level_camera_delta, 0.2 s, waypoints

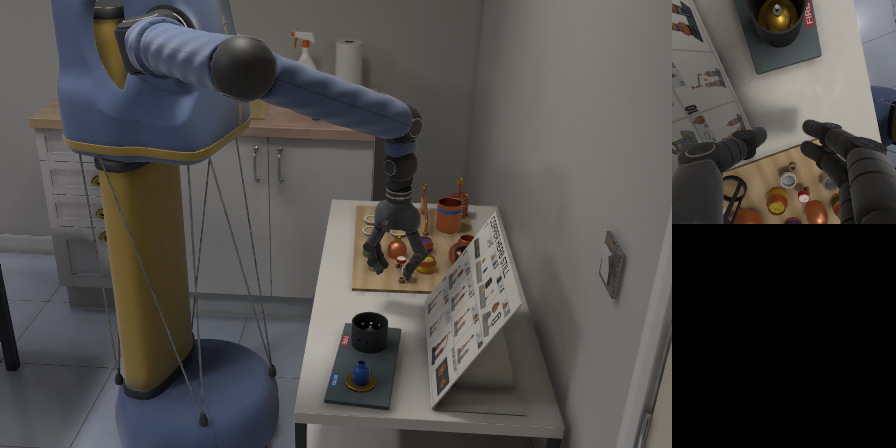R 156 875 1587, 0 100 0, -88 0 47, 44, tips 0 -34 176, 15 33 178, -15 33 178. Base. Camera 994, 1 43 90, 100 -2 0

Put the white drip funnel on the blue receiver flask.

R519504549500485500496t500503499i500497500m500497500 B500500500
